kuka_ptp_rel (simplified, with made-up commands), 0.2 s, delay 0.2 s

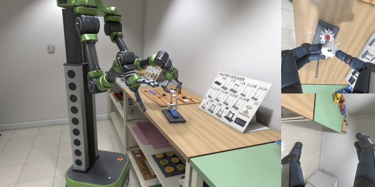R joints 35 9 121 0 -106 -1, 533 -537 227, 74 -50 -45, 37 -25 89, 126, tips 0 -75 146, 12 74 147, -12 74 147. L joints -42 43 63 -44 -94 -108, 613 -148 156, 7 5 -100, 79 60 8, 31, tips 0 25 129, 12 -22 131, -12 -24 131. Torso joints 676. Base. Camera 691 -1395 482, -22 94 -26, 97 23 1

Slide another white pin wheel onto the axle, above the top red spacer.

L: PTP_REL {A1 0.01, A2 -0.08, A3 -0.55, A4 0.02, A5 0.46, A6 0.43}
L: GRIP(15.7)
